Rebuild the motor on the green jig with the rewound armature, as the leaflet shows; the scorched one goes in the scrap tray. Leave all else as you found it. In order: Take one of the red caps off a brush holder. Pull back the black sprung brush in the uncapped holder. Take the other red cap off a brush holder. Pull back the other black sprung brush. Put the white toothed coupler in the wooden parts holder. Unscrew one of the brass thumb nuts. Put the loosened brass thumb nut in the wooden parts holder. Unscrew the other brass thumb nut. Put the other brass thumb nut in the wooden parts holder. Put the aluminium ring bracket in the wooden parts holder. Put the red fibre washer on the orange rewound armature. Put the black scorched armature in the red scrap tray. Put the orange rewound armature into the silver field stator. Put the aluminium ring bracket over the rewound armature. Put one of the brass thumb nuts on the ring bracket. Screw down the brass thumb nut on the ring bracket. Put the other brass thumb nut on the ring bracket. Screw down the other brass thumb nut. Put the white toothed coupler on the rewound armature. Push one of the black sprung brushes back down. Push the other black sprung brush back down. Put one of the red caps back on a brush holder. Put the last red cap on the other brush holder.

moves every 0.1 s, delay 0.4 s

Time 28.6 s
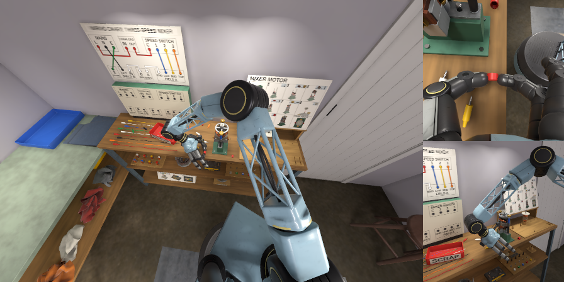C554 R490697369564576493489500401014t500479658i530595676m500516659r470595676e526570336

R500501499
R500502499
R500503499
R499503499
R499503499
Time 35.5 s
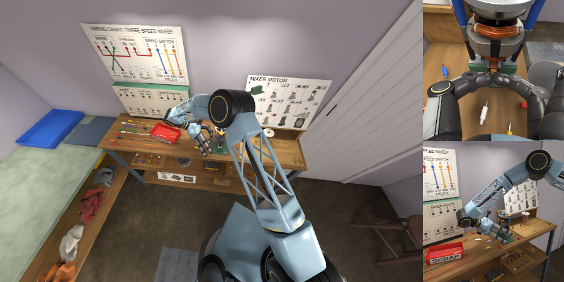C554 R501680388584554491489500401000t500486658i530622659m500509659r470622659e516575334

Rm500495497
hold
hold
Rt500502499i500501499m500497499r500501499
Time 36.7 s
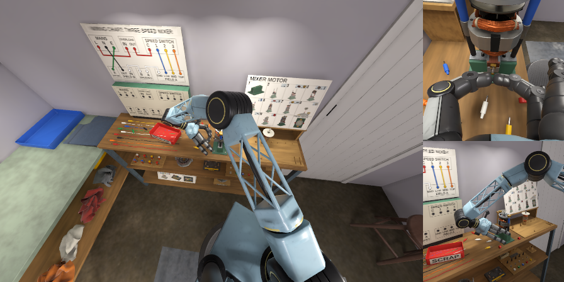C554 R499680388584554491489500401000t500486658i530606672m500509660r470606672e514576334

Rt500494500i500505496r500505496
Ri500504496r500504496
hold
Ri500503497m500501500r500503497
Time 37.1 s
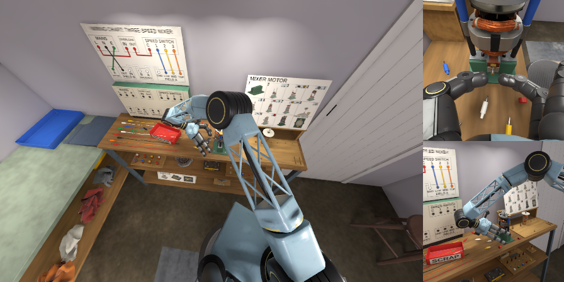C554 R499680388584554490489500401020t500477658i530619662m500520659r470619662e514576334

Ri500503497r500503497
hold
hold
R496500499i500503497r500503497
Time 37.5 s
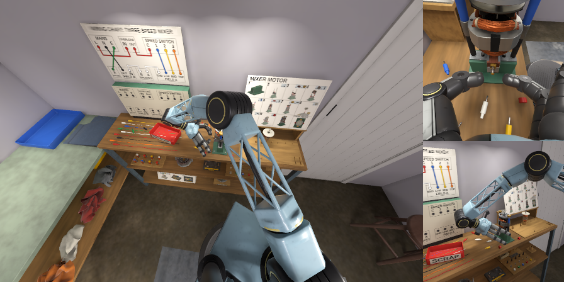C554 R499680388584554491489500401031t500471658i530621660m500526660r470621660e514576334

R489499500
R485490499501500502500i500503497r500503497
R486474496501500505500i500503497r500503497
R490459494501500508500i500503497r500503497
R494452493502502511500i500506494r500506494
R498452494505506515500
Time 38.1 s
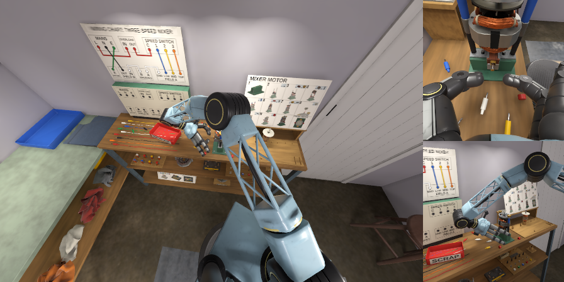C554 R496680388584554491489500401032t500471658i530619662m500526660r470619662e513577334

R503455495508511521500
R508457496510515525500e558451482
R510459497510517527500
R512462498510518527500
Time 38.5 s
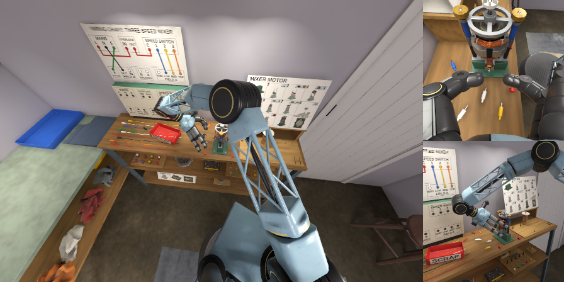C554 R492663386575565491487501401032t500471658i530618663m500526660r470618663e517564329

R517466498511520524500
R523473498510524521500
R528481500509528517500
R532488501509531514500
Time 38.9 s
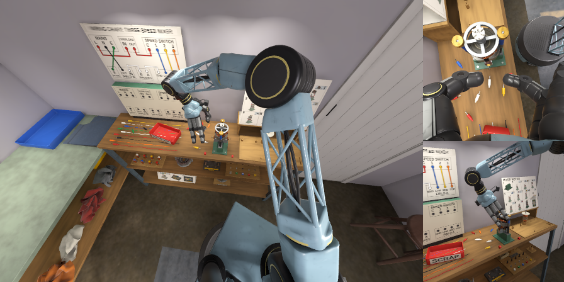C554 R494645385546588490466507406032t500471658i530619662m500527660r470619662e538542320

R533493501508532512500
R532496500507529510500
R525499501505522508500
R515500500503514505500
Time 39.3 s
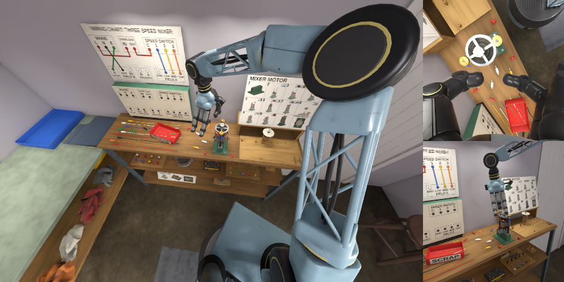C554 R503635385517598493433506426032t500471658i530619662m500527660r470619662e557526306

R507500499502507503500
R502500499501502501500
R500500499
hold
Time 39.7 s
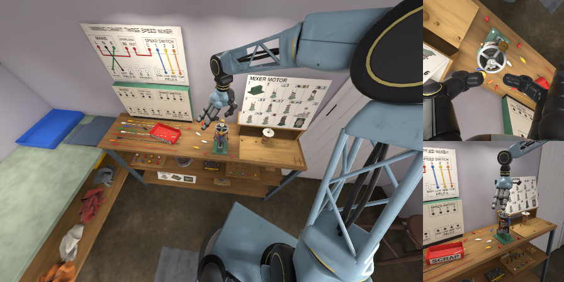C554 R515633386501600499410501457032t500471658i530619662m500527660r470619662e566518294

hold
R500509498
R499519498
R498526499
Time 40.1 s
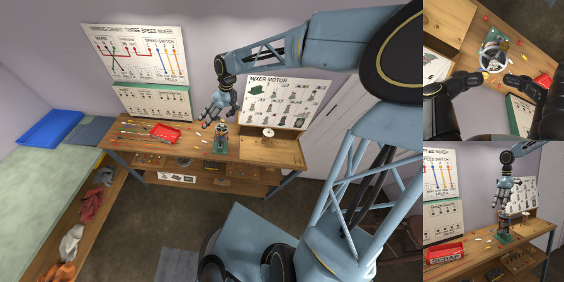C554 R516633386500600500408500460032t500471658i530619662m500527660r470619662e568517292

R498528499
R499523498
R499517498
R500513498
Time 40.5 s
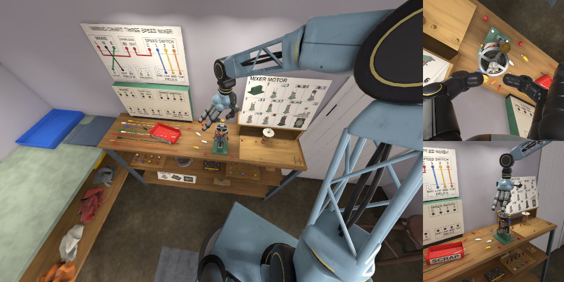C554 R516638386500600500408500460032t500471658i530619662m500527660r470619662e568518294

R500511498
R500507499
hold
hold
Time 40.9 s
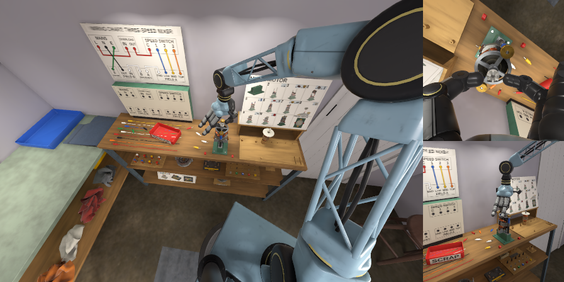C554 R515647386500600500408500460032t500471658i530619662m500527660r470619662e567520298

hold
R499499499t500504500m500496500
R499499500t500507500m500495500
Rt500505500m500495500
Rt500503500m500495500
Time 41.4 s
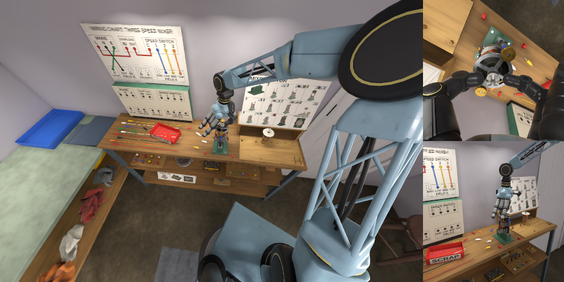C554 R515650386500600500408500460032t500471658i530619662m500527660r470619662e567521300

Rt500502500m500495500
Rt500503500m500496500
R500496499t500499499m500498499
R500492499t500501498i500503498m500496497r500503498
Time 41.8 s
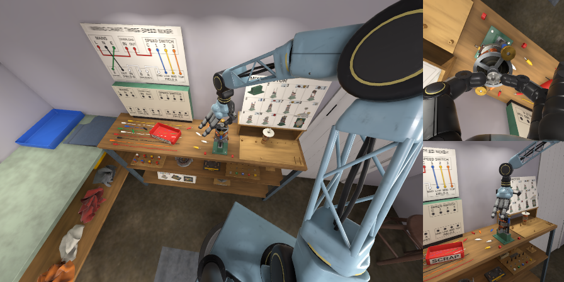C554 R515649386500600500408500460022t500476658i530619662m500522660r470619662e567521300

R500487498i500498502m500495497r500498502
R502486498500498500500t500504498i500494505m500494497r500494505
R512486497500493500500t500504499i500491507m500495498r500491507
R523489495500487500500i500492506r500492506
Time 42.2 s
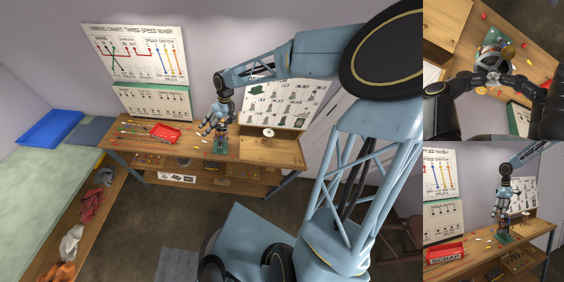C554 R515648386500600500408500460020t500476658i530619662m500519661r470619662e567521299

R538494492500480500500
R548500491500474500500i500497502r500497502
R553504491500471500500
R551507490500472500500
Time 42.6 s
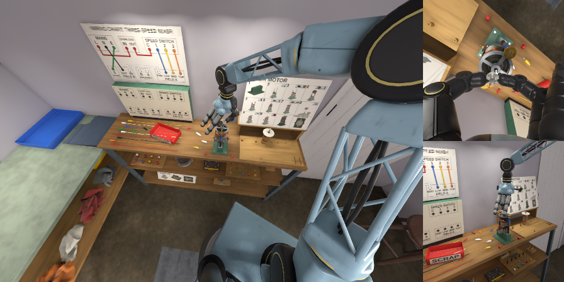C554 R519642386500600500411500454018t500477657i530613667m500518659r470613667e569519296

R544517489499475500500i500499501r500499501
R537528488499479500500
R526541489500486500500
R517548488500491500500
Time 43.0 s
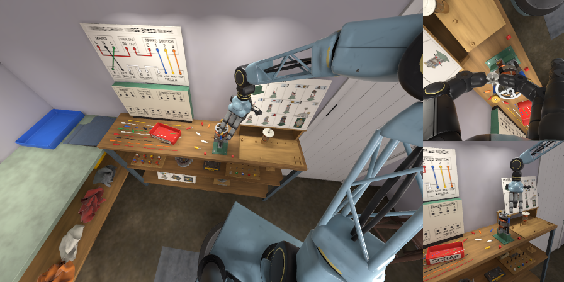C554 R539642383500600500436500424018t500477658i530609670m500518659r470609670e579517290

R512551488500493499500
R513552488501493499500
R516548483501494500500
R522543478
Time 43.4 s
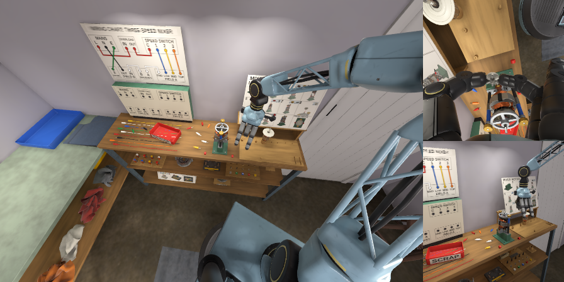C554 R553656379499600500459499409018t500477658i530607671m500518659r470607671e590519290

R527537473500499500500
R528533471
R521531477
R513529486
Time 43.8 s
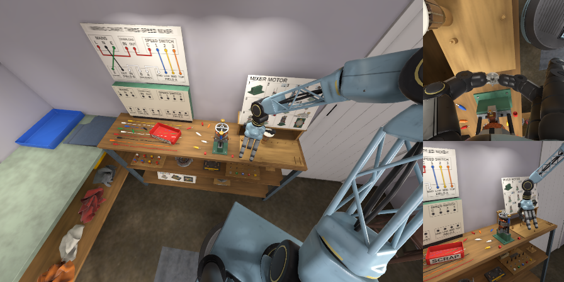C554 R560677373500600499467499405018t500477658i530606672m500518659r470606672e595525297

R505524494
R501518497
R499512499
R500509499
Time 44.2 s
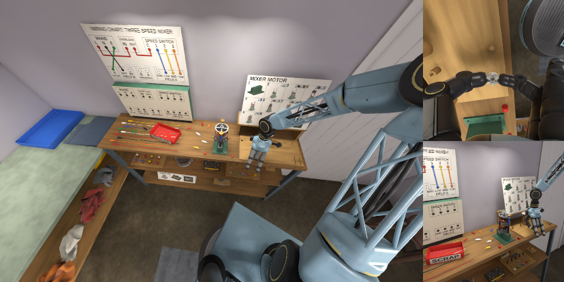C554 R570691363500600499468499405018t500477658i530606672m500518659r470606672e600529299

R500505499
hold
hold
R500501499
